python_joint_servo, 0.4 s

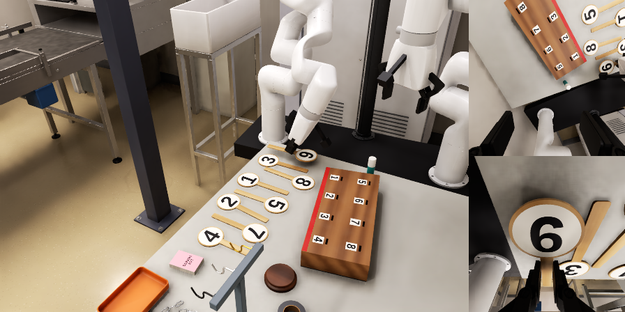R joints -11 -35 60 151 15 65 -57, 268 -164 870, -1 -37 -93, 100 -3 0, 17. L joints 31 -21 -4 106 -1 94 2, 383 170 1158, 1 -2 -100, -43 -90 1, 89. Camera 1354 257 1628, -71 -43 -56, -48 87 -6
right.servo_j([-0.190, -0.618, 1.041, 2.642, 0.261, 1.130, -0.996])
right.gripper.move(0.017)
left.servo_j([0.539, -0.360, -0.067, 1.851, -0.010, 1.636, 0.027])
left.gripper.move(0.089)

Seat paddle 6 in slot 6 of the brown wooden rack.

right.servo_j([-0.171, -0.645, 0.998, 2.612, 0.250, 1.197, -1.011])
right.gripper.move(0.000)
